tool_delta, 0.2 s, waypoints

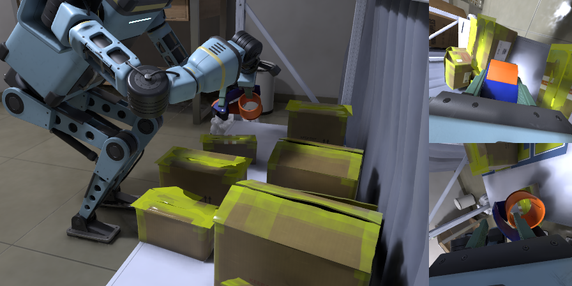R 117 296 1137, 16 70 69, -17 71 -68, 56. L 28 368 1132, -15 70 -69, 15 71 69, 58. Base. Camera 899, 0 40 92, 100 0 0

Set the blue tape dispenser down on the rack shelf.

R499500527500500500500 L500500500500500500491 B500500500
